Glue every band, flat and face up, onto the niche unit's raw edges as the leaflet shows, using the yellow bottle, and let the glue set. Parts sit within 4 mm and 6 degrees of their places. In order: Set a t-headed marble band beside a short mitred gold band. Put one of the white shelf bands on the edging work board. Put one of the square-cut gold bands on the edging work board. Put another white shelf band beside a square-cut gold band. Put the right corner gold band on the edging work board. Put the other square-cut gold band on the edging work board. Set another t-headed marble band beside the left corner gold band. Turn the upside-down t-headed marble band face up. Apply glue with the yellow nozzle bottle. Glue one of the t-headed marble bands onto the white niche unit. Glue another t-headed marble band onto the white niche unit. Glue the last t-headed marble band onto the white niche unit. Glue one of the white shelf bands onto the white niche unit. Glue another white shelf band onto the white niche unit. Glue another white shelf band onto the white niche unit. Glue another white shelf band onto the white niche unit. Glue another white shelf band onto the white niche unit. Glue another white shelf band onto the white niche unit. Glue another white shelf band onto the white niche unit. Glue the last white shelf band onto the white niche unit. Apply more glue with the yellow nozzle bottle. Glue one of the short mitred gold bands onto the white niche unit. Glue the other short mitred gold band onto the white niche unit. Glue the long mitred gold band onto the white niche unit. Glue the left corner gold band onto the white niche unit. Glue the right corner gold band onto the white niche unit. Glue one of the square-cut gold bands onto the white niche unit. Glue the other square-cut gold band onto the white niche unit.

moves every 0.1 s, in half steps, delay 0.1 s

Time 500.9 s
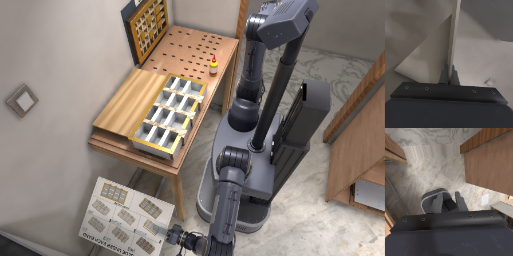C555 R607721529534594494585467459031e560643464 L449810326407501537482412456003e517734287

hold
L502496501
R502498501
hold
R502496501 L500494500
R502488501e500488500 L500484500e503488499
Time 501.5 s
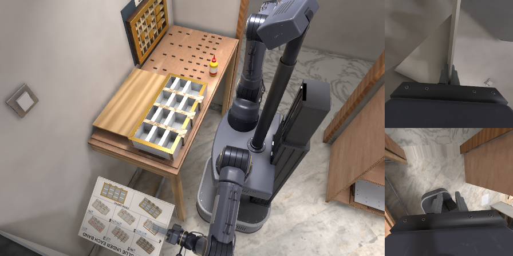C555 R608720529534594494585467459031e560643464 L449810326407500537482412456003e517734287

R501476503e500476500 L500472500e502474501
R501466503e500464500 L502460501e500464500
R502456501e500460500 L501452503e503456499
R502446501e499456497 L499442502e503446499
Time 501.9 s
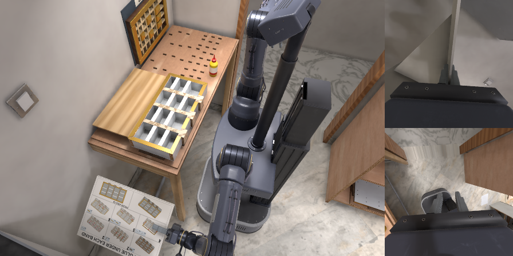C555 R607716530534594494585467459031e560638464 L449805326407501537482412456003e517730287

R502448501e499456497 L500446500e503450499
R502458501e500458500 L502452501e503458499
R502460501e500458500 L502456501e503460499
R501458503e500458500 L499454502e503458499
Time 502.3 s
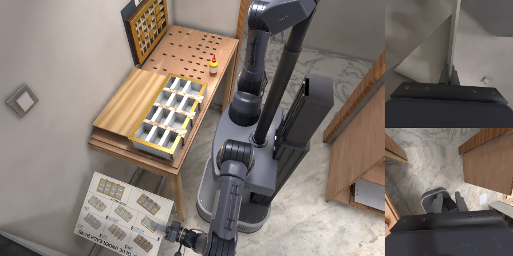C555 R608705529534594494585467460031e560629463 L449795326407501537482412456003e517719287

R499460502e500458500 L499456502e502460501
R500460500e500458500 L502456501e503460499
R502458501e500456500 L502454501e503458499
R502456501e500458500 L500454500e503458499
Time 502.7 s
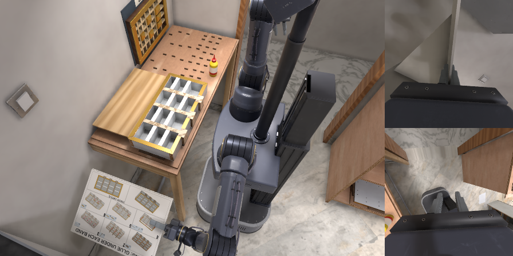C555 R607696529534594494585467459031e560620463 L449786326407501537482412456003e517710287

R501456503e500458500 L499454502e503458499
R501462503e500460500 L501458503e502462501
R502462501e500458500 L502458501e502462501
R502460501e500458500 L502456501e502460501
